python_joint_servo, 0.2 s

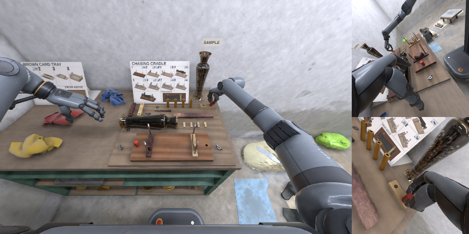R joints 56 38 -43 54 67 -52 -8, 769 -255 72, 1 0 -100, 90 43 1, 14, tips 17 33 124, 25 64 125, 6 63 125, -13 40 64. L joints 9 70 15 108 110 -99 -53, 458 377 236, -1 -1 -100, -17 99 -1, 96, tips 17 13 122, 29 -106 123, 6 -107 125, -18 -107 121. Torso joints 626. Base. Head 0 47. Camera 130 0 600, 68 0 -73, 0 -100 0
right.servo_j([0.979, 0.662, -0.753, 0.946, 1.164, -0.903, -0.146])
right.gripper.move(0.014)
right.move_thumb(0.017, 0.033, 0.124)
right.move_index(0.025, 0.064, 0.125)
right.move_middle(0.006, 0.063, 0.125)
right.move_ring(-0.013, 0.040, 0.064)
left.servo_j([0.161, 1.218, 0.266, 1.882, 1.928, -1.723, -0.924])
left.gripper.move(0.096)
left.move_thumb(0.017, 0.013, 0.122)
left.move_index(0.029, -0.106, 0.123)
left.move_middle(0.006, -0.107, 0.125)
left.move_ring(-0.018, -0.107, 0.121)
torso.move(0.626)
base.move(0.000, 0.000, 0.000)
head.move(0.001, 0.821)

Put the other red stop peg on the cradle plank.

right.servo_j([0.984, 0.671, -0.765, 0.955, 1.174, -0.902, -0.139])
right.gripper.move(0.000)
right.move_thumb(0.018, 0.047, 0.119)
right.move_index(0.024, 0.057, 0.123)
right.move_middle(0.006, 0.054, 0.122)
right.move_ring(-0.013, 0.040, 0.061)
left.servo_j([0.161, 1.219, 0.267, 1.882, 1.929, -1.724, -0.924])
